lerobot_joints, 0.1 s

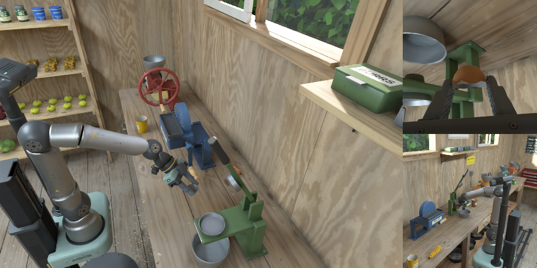R joints -38 -8 -44 123 -53 32 66, 499 -155 1046, 57 -42 -71, 59 81 0, 43. Torso joints 402. Camera 296 -800 1797, 28 76 -59, 94 -34 0
{"j1.pos": -37.8, "j2.pos": -8.3, "j3.pos": -44.3, "j4.pos": 122.8, "j5.pos": -52.7, "j6.pos": 32.1, "j7.pos": 65.8, "grip.pos": 39, "t1.pos": 401.8}

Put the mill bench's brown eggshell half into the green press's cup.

{"j1.pos": -37.7, "j2.pos": -7.9, "j3.pos": -44.5, "j4.pos": 123.4, "j5.pos": -53.4, "j6.pos": 31.1, "j7.pos": 66.8, "grip.pos": 37, "t1.pos": 426.8}
